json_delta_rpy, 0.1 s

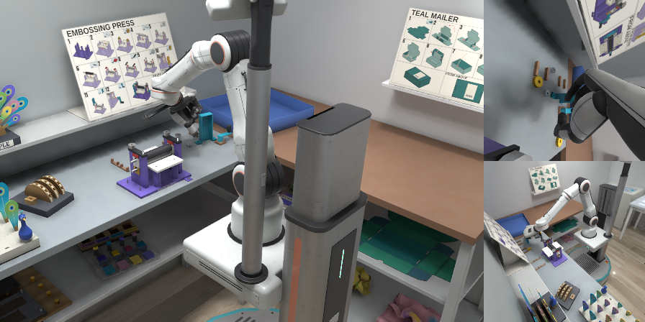R 584 -239 85, -30 -46 -84, 84 -54 0, 18, tips 24 39 154, 24 95 156, 9 62 105, -14 57 94, -31 56 84. Base. Camera -752 971 889, 60 -66 -46, -73 -68 2

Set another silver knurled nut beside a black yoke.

{"arm": {"position": {"x": 12.5, "y": -3.3, "z": -8.4}, "rotation": {"roll": -0.2, "pitch": 0.3, "yaw": 1.2}}}
